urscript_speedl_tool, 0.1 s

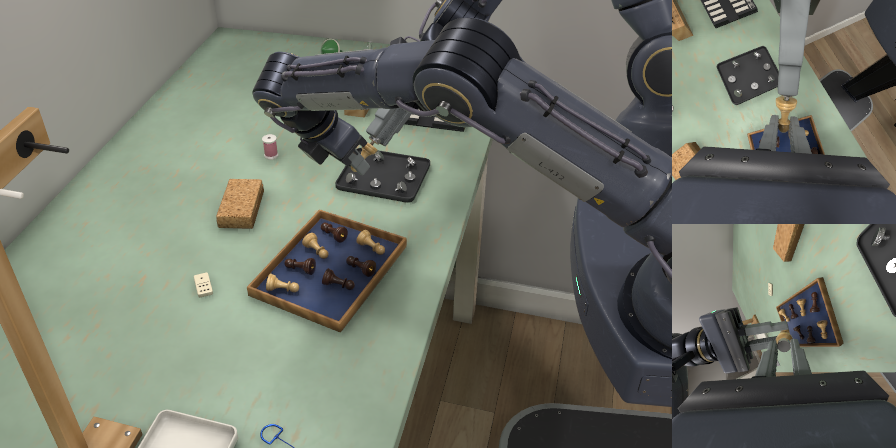R 33 686 1059, -61 59 -52, 50 80 32, 19. L -6 720 1028, 42 84 34, 63 0 -78, 16. Camera 1670, -3 63 77, 100 5 0

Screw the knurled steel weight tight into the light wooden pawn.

speedl(in_tool([0.003, 0.000, -0.007, 0.01, -0.01, 0.08]), a=5) # right
rq_move(188) # right
speedl(in_tool([0.000, 0.000, 0.000, 0.00, 0.00, 0.00]), a=5) # left
rq_move(254) # left
